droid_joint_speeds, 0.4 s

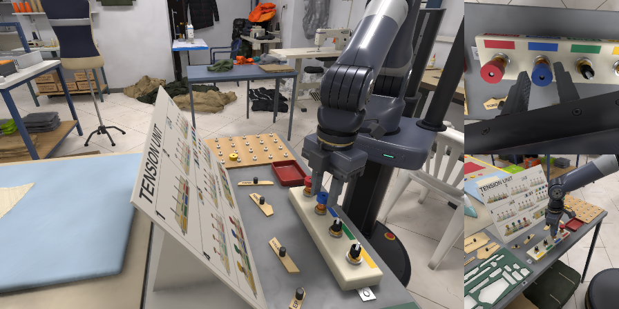R joints -5 47 71 0 62 -157, 586 46 77, 0 0 -100, 32 95 0, 33. Torso joints 520. Base. Camera 1023 185 419, -64 -58 -50, -66 75 -2

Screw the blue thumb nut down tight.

[0.00, 0.00, -0.01, 0.00, 0.01, -0.13, 0.76, 0.000, 0.000, 0.000, 0.000]
